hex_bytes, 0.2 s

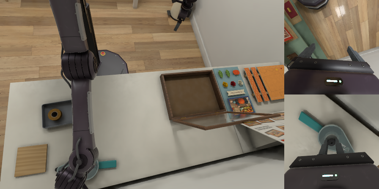R -125 719 -112, 0 100 0, -69 0 -72, 24. L 379 729 786, 0 100 0, 31 0 95, 110. Base. Camera 777, 16 94 31, 98 -17 0

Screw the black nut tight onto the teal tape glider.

8068007EC8087F48ECAB9800800800800800800000800800800
